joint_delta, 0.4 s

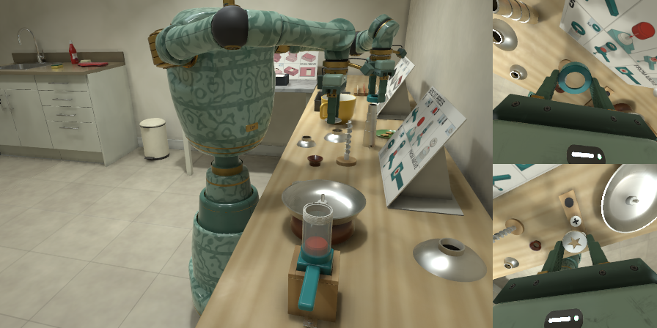R joints 108 9 -102 86 -108 98 21, 472 4 1043, 1 -2 -100, 40 -91 2, 44. L joints 81 58 -66 110 133 -130 151, 444 299 1046, 0 0 -100, 81 -58 0, 58. Torso joints 351. Base. Camera 1007 -827 1318, -68 63 -39, 69 72 -4

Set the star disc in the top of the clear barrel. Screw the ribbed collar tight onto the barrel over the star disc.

R500502500501500499499490 L502498498499501498503490 B522468490
